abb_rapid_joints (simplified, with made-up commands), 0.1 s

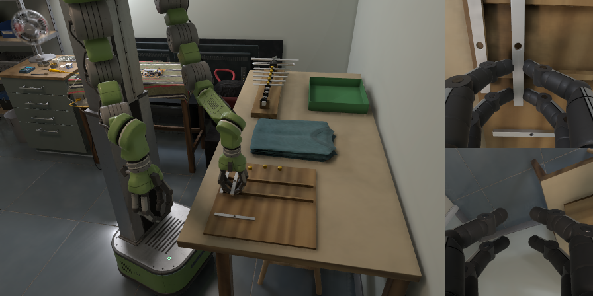R joints 36 -2 35 83 136 136 8, 459 -437 163, 19 1 -98, 4 100 1, 23, tips 18 -19 146, 18 20 147, -18 19 147, -18 -19 147. L joints -35 38 -1 47 149 101 22, 518 -114 37, 0 0 -100, 95 31 0, 7, tips 18 10 146, 18 -13 146, -18 -11 146, -18 11 146. Torso joints 815. Base. Camera 1000 -942 827, -45 71 -54, 86 51 -4
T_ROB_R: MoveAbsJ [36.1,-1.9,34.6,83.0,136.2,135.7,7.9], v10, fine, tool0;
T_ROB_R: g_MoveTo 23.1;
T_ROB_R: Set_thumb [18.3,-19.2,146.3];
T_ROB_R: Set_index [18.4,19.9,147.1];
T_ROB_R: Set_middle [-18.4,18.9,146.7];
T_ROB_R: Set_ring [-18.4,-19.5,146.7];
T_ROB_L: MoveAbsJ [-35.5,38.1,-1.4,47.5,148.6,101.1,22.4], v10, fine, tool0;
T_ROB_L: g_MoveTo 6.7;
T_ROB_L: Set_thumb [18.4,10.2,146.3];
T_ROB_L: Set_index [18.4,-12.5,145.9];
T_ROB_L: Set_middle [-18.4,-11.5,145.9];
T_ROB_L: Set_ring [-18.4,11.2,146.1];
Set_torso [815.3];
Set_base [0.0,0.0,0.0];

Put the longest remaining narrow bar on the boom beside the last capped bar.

T_ROB_R: MoveAbsJ [37.8,-1.5,34.8,82.2,136.0,135.6,6.0], v150, fine, tool0;
T_ROB_R: g_MoveTo 22.9;
T_ROB_R: Set_index [18.4,20.0,146.9];
T_ROB_R: Set_middle [-18.4,18.7,146.8];
T_ROB_R: Set_ring [-18.4,-19.0,146.8];
T_ROB_L: MoveAbsJ [-33.5,33.0,3.5,55.0,143.7,111.3,20.6], v300, fine, tool0;
T_ROB_L: g_MoveTo 0.0;
T_ROB_L: Set_thumb [18.4,-2.3,140.7];
T_ROB_L: Set_index [18.4,6.5,137.5];
T_ROB_L: Set_middle [-18.4,7.9,137.5];
T_ROB_L: Set_ring [-18.4,-8.1,137.6];
